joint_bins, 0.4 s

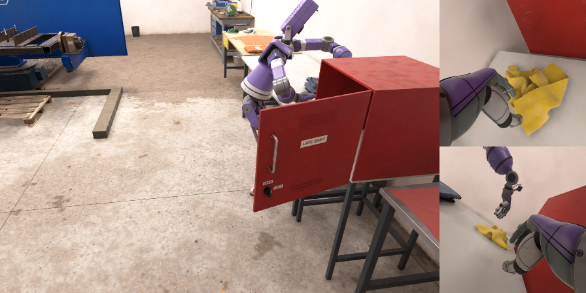R joints 79 69 -125 140 -65 -58 112, 334 -111 907, 55 32 -77, 67 38 64, 41, tips 15 19 124, 21 75 125, 4 75 125, -13 76 122. L joints 116 34 -109 88 71 -58 58, 582 127 938, -20 3 -98, -98 7 20, 41, tips 15 -19 124, 21 -75 125, 4 -75 125, -13 -76 122. Torso joints 459. Base. Camera 455 -2256 1742, -31 81 -50, 93 36 0

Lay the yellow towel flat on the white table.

128 128 128 128 128 128 128 109 128 128 128 128 128 128 128 128 128 128 128 128 103 93 133 40 180 131 42 105 128 128 128 128 129 128 128 129 128 128 129 128 128 128 128 128
